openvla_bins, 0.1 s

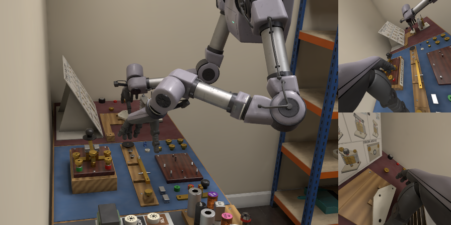R -198 -23 1970, -5 93 35, -24 -35 90, 96, tips 15 -26 117, 27 118 116, 5 120 118, -18 120 113, -42 113 96. L -77 91 1294, -8 92 38, 66 33 -67, 96, tips 15 12 123, 26 -105 124, 5 -106 125, -16 -106 122, -40 -102 103. Base. Camera 721, 5 -94 -34

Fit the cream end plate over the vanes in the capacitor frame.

128 135 131 128 128 128 255 128 128 128 128 128 128 128 128 128 128 128 128 128 128 128 128 128 128 128 128 128 255 128 128 128 128 128 128 128 128 128 128 128 128 128 128 128 128 128 128
